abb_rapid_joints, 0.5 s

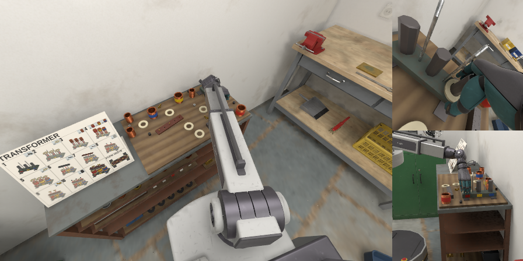R joints 13 80 157 -35 -62 68, 716 -239 62, 1 0 -100, 35 -94 1, 68, tips 15 5 122, 21 89 123, 4 89 123, -12 87 120, -28 85 105. Torso joints 689. Base. Camera 22 148 837, 54 -18 -82, -32 -95 0
MoveAbsJ [12.9,80.3,156.7,-34.8,-62.1,68.3], vmax, fine, tool0;
g_MoveTo 68.3;
Set_thumb [15.4,5.3,122.0];
Set_index [21.2,88.7,122.8];
Set_middle [3.9,88.5,122.9];
Set_ring [-12.4,86.7,119.9];
Set_little [-27.7,85.4,105.4];
Set_torso [688.6];
Set_base [0.0,0.0,0.0];

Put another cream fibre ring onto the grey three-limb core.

MoveAbsJ [13.0,81.2,154.4,-34.5,-62.9,67.7], vmax, fine, tool0;
g_MoveTo 67.5;
Set_thumb [15.4,5.7,121.8];
Set_index [21.2,88.8,123.0];
Set_middle [3.9,88.7,122.6];
Set_ring [-12.4,89.5,119.8];
Set_little [-27.4,89.5,104.2];
Set_base [0.2,0.2,0.0];
